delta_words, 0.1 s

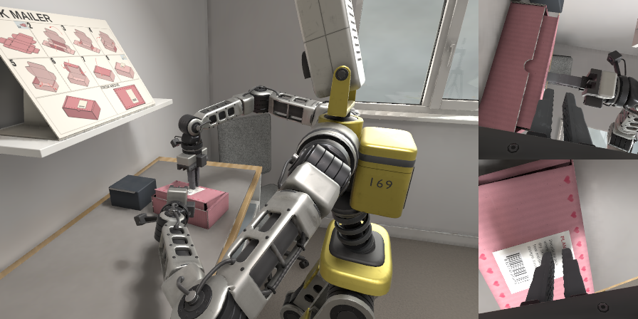R -149 442 880, 0 100 1, 43 -1 90, 12. L -163 409 737, -8 17 98, 8 -98 18, 13. Base. Camera 543, 0 37 93, 100 -1 0

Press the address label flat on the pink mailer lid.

R left 11 down 3 near 25 tipaway 0 open 1 L right 3 up 31 near 37 tipaway 0 open 40 B500500500
